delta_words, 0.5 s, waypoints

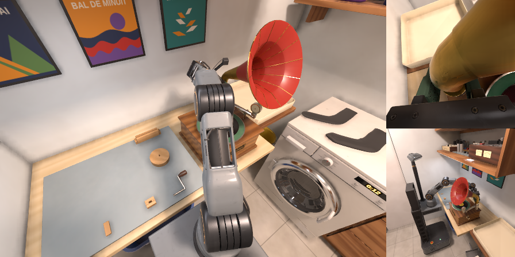R 158 432 737, 76 55 35, 40 3 -92, 38. Base. Camera 714, 0 72 69, 100 0 0

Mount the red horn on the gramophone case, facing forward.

R down 6 away 1 tipaway 0 close 9 B500500500
